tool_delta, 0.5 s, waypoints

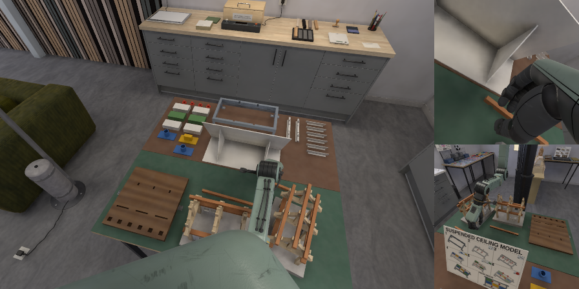R 230 853 505, 7 100 -7, 44 3 90, 22, tips 19 36 149, 30 76 150, 8 77 150, -13 49 79. Base. Head 72 50. Camera 948, 0 76 65, 100 0 0

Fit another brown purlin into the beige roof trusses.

R459567548499501505500t500500500m500501500r500500500 B500500500 E499500
